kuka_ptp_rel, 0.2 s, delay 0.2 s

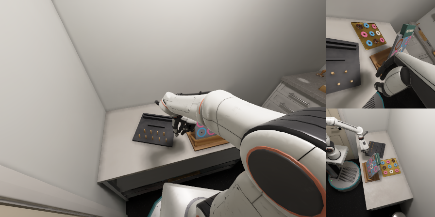R joints -28 0 127 -49 64 71, 453 125 174, -23 6 -97, 70 -68 -21, 16, tips 21 48 176, 34 85 178, 9 85 178, -14 57 93, -30 56 83. Torso joints 529. Base. Head 8 45. Camera 22 168 799, 71 10 -70, 13 -99 0

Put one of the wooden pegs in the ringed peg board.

PTP_REL {A1 -5.32, A2 4.23, A3 1.17, A4 -7.69, A5 -4.00, A6 12.26}
GRIP(15.8)
SET_little({little_x -0.5, little_y -1.1, little_z 0.7})
